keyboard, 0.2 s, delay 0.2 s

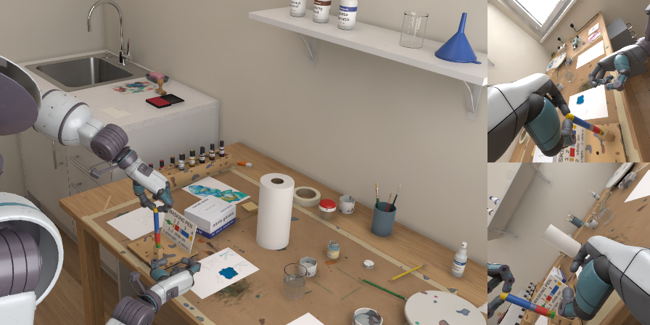R -155 996 1357, -17 4 98, 98 5 17, 21, tips 24 29 133, 25 87 135, 8 55 93. L -211 898 1470, 18 96 19, -92 10 37, 1, tips 23 -41 133, 27 -69 134, 9 -56 79. Base. Camera 1854, 2 44 90, 100 -5 0

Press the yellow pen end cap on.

L> f1 x1
